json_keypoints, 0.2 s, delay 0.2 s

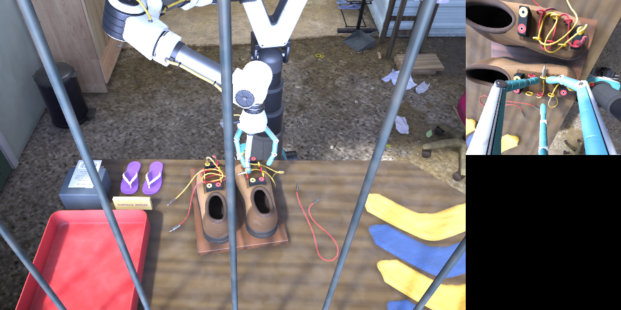R 484 -157 924, 12 -6 -99, -93 34 -13, 47, tips 0 -16 200, 13 6 200, -52 30 200. Base. Camera 1298 -304 1835, -69 8 -72, 14 99 -2
{"arm": {"points": [469.2, -149.8, 1042.9, 515.0, -168.1, 928.4, 452.2, -145.3, 919.4], "thumb": [0.0, -16.0, 200.0], "index": [12.9, 5.8, 200.0], "middle": [-52.2, 30.0, 199.5]}, "base": [0.0, 0.0, 0.000]}

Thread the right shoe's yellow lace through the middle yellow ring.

{"arm": {"points": [473.4, -207.7, 1042.3, 516.2, -191.5, 926.3, 455.8, -161.1, 928.1], "thumb": [0.0, -14.8, 199.6], "index": [12.4, 7.2, 199.2], "middle": [-52.6, 30.3, 199.4]}, "base": [-0.1, 0.1, 0.000]}
